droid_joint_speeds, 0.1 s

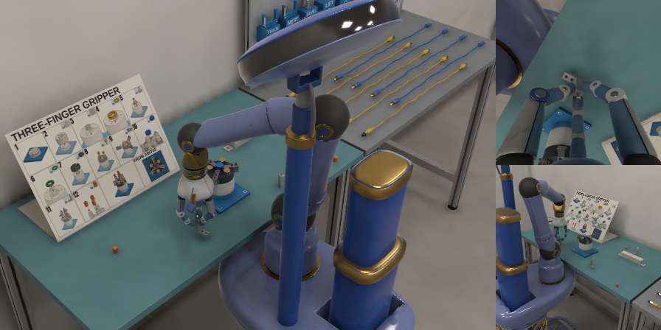R joints -1 -20 31 135 11 62 15, 249 151 58, 0 0 -100, 99 17 0, 11, tips 0 -13 146, 12 6 147, -13 7 146. Torso joints 390. Base. Camera -679 967 1170, 54 -58 -61, -73 -68 1

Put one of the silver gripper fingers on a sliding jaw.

[0.34, -0.21, -0.28, -0.33, -0.04, 0.55, 0.48, 1.00, 0.000, 0.000, 0.000, 0.000, 0.000, 0.000, 0.000, 0.000, 0.000, 0.000, 0.000, 0.000, 0.00]
